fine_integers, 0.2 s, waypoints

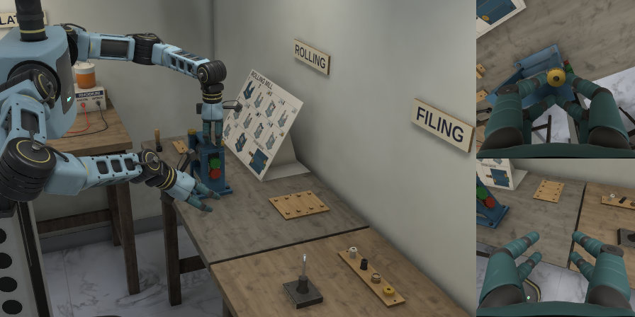R 461 -218 977, 66 38 -64, 50 -87 0, 47, tips 19 -31 131, 19 32 131, -19 31 131, -19 -31 131. L 515 113 986, 0 0 -100, -18 -98 0, 21, tips 19 19 131, 19 -18 130, -19 -6 126, -19 6 126. Base. Camera 386 -1447 1681, 12 89 -44, 99 -13 0
46117,-21818,97667,-25727,-6875,-12007,4691,1865,-3139,13082,1857,3172,13084,-1857,3060,13108,-1857,-3083,13088,51458,11327,98605,31245,-2838,21,2097,1908,1919,13055,1857,-1799,13026,-1857,-568,12638,-1857,566,12618,0,0,0

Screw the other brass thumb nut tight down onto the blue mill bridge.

46105,-21808,97676,-25729,-6875,-12010,4679,1865,-3187,13077,1857,3169,13077,-1857,3091,13112,-1857,-3102,13086,51951,12538,98550,28450,-13230,-25,595,1910,247,12444,1857,676,11858,-1857,478,12067,-1857,-476,12049,2,-2,-2
